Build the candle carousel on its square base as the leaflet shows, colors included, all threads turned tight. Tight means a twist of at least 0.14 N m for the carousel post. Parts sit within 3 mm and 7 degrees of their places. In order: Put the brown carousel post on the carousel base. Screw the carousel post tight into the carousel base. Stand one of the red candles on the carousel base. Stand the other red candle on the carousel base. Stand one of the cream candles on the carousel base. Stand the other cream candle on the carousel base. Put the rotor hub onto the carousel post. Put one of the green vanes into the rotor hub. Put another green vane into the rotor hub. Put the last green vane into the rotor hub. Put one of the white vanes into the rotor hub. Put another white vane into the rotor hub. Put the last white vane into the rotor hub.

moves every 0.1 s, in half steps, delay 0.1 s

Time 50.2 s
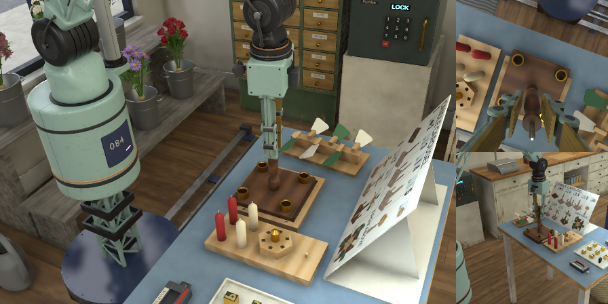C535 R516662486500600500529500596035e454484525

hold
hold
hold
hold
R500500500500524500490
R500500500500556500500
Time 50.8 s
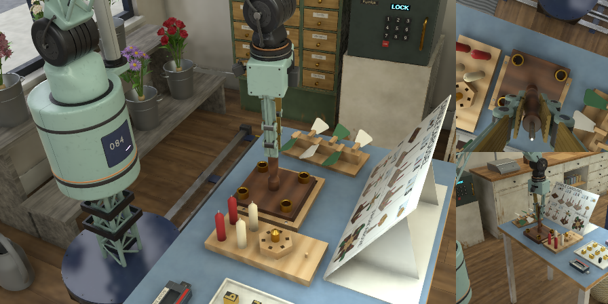C535 R516662486500600500530500595024e454484525

R500500500500578500500
R500500500500582500500
R500500500500582500500
R500500500500582500500
R500500500500582500500
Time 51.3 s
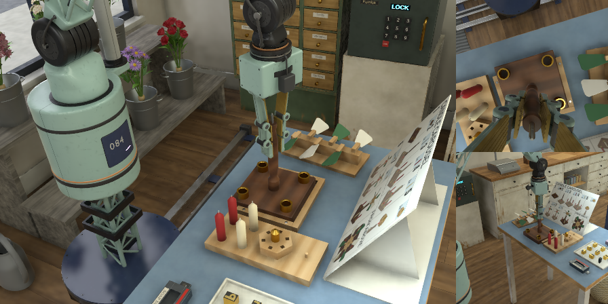C535 R516662486500600500584500554024e454484525

R500500500500582500500
R500500500500582500500
R500500500500584500500
R500500500500584500500
R500500500500582500500
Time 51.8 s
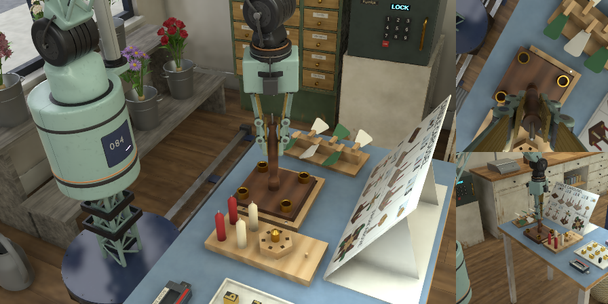C535 R516662486500600500598500482024e454484525

R500500500500582500500
R500500500500582500500
R500500500500584500500
R500500500500584500500
R500500500500574500500
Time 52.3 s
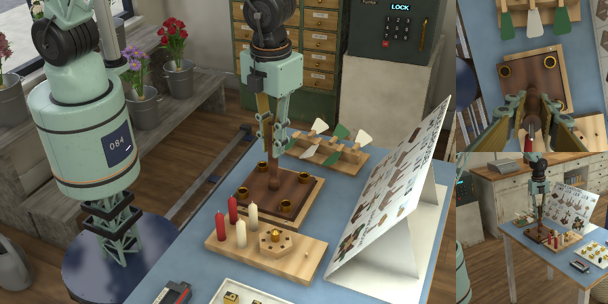C535 R516662486500600500561500421024e454485525

R498500498500562500500
R498500498500554500500
R500500500500550500500
R500500500500534500500
R500500500500516500500
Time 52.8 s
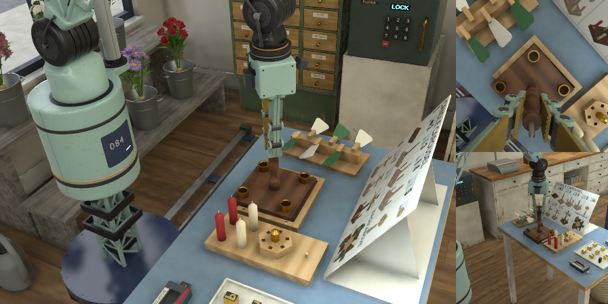C535 R516662486500600500515500401024e454485525

R500500498500506500500
hold
R500500498500504500514
hold
hold
R500500500
